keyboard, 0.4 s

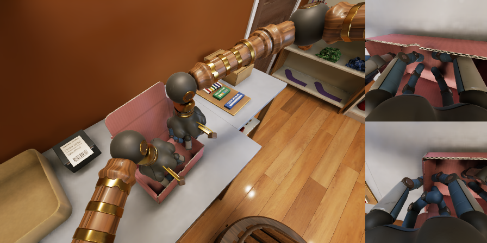R 19 563 379, 9 99 10, -99 10 -5, 27, tips 0 -14 182, 28 4 182, 2 33 185, 25 0 113. L -52 593 282, 26 92 30, 10 28 -95, 34, tips 0 33 178, 21 0 179, 0 -20 180, -36 -1 178. Base. Camera 623, -1 77 64, 100 1 0

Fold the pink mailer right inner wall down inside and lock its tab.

R> r2 x15 thumb 0 -8 3 index -2 1 0 L> z9
